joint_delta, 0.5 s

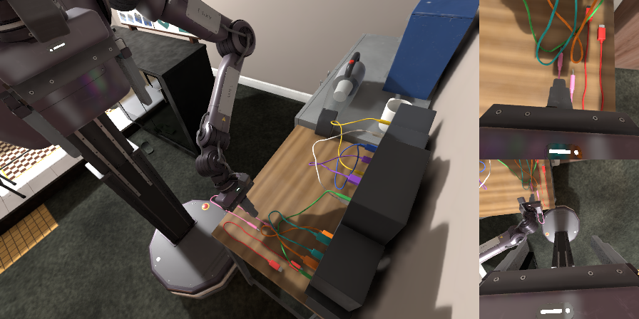R joints 155 16 -111 124 -50 50 -156, 309 -5 495, 0 0 -100, 0 -100 0, 110. L joints 25 46 -91 103 20 -57 76, 390 142 34, 57 2 -82, 3 -100 0, 0. Torso joints 874. Base. Camera 627 -61 676, -49 41 -77, 77 61 -16

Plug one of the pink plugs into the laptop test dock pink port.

R500500501501500500501500 L521470487437552538473520 B500500500
